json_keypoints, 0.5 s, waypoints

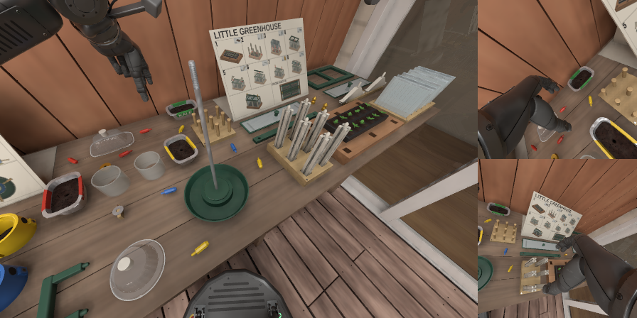R 459 -156 385, 0 0 -100, 100 0 0, 87, tips 15 -4 124, 23 98 126, 6 98 125, -10 40 66, -22 39 60. L 607 229 187, -1 0 -100, -97 -26 1, 78, tips 15 -1 126, 24 -93 126, 6 -96 126, -10 -40 65, -21 -39 59. Base. Camera 174 -4 398, 64 -4 -77, -4 -100 1
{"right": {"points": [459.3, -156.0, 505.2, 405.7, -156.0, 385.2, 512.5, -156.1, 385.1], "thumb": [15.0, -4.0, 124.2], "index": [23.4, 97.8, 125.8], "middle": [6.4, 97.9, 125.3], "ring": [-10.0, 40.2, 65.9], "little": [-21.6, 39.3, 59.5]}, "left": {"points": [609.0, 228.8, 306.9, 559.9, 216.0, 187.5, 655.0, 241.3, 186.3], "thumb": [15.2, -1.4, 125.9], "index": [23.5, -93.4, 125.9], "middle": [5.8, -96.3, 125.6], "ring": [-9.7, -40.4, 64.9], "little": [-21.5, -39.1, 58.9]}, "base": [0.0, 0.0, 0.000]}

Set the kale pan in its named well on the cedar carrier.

{"right": {"points": [460.0, -157.2, 504.2, 406.1, -157.1, 384.3, 513.2, -157.2, 384.0], "thumb": [15.1, -4.2, 124.2], "index": [23.4, 98.0, 125.8], "middle": [6.3, 98.0, 124.8], "ring": [-10.0, 40.3, 66.2], "little": [-20.9, 39.2, 59.5]}, "left": {"points": [738.8, 197.3, 208.4, 692.1, 170.9, 88.6, 784.4, 223.7, 88.2], "thumb": [15.2, 3.9, 124.2], "index": [23.3, -97.8, 125.6], "middle": [6.8, -98.3, 125.5], "ring": [-9.7, -40.4, 66.6], "little": [-20.6, -38.8, 59.4]}, "base": [0.0, -0.1, 0.000]}
